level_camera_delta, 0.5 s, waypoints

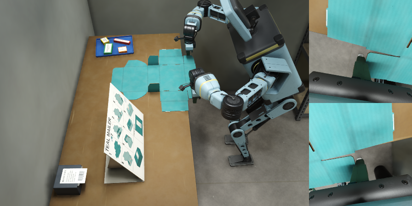R 181 1324 1648, 0 100 0, -1 0 100, 0. L 190 1325 1229, 1 100 1, -2 -1 100, 0. Base. Camera 1323, -3 74 68, 100 4 0

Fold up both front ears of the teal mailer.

R509473493499500500501 L509473507501500500500 B500500500
